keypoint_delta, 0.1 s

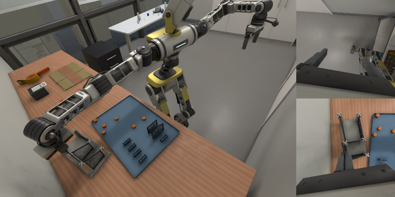R -423 509 266, -29 94 18, 52 0 85, 2. L 600 481 900, 0 100 0, -81 0 -59, 110. Base. Camera 1551, -9 70 71, 99 13 0

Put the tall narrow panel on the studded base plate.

R498505501504501502499501494
